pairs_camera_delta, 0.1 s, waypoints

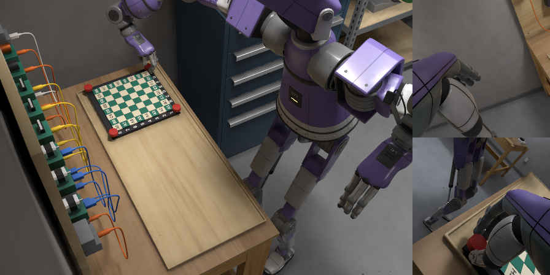R -224 -276 1788, 1 68 74, 77 46 -44, 23, tips 15 28 124, 23 66 126, 7 67 125, -10 43 56. L 328 110 986, -2 63 78, 76 -49 42, 96, tips 15 12 123, 21 -106 124, 4 -106 125, -13 -107 122. Base. Camera 1260, 2 -63 -77

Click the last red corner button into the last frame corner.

R: position x=+0 y=+1 z=+3 grip=+3 thumb thumb_x=+0 thumb_y=-2 thumb_z=+0 index index_x=+0 index_y=+2 index_z=+0 middle middle_x=+0 middle_y=+2 middle_z=+0 ring ring_x=+0 ring_y=+0 ring_z=+0 | L: position x=+1 y=+0 z=+0 rotation rx=-0.1 ry=+0.0 rz=+0.0 | base forward=+0 left=+0 turn_left=+0.0
